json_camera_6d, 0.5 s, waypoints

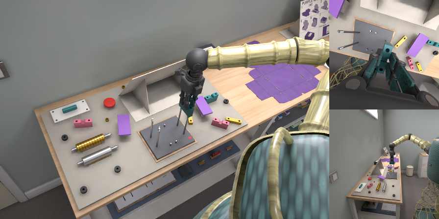R 97 -33 1143, -9 62 78, 85 -35 38, 20. Base. Camera 1097, 10 -62 -78
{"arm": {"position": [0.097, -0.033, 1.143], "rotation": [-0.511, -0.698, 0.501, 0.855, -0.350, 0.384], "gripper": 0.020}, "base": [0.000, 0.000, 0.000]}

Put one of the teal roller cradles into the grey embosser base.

{"arm": {"position": [0.096, -0.026, 1.152], "rotation": [-0.511, -0.698, 0.501, 0.854, -0.349, 0.385], "gripper": 0.009}, "base": [0.000, 0.000, 0.001]}
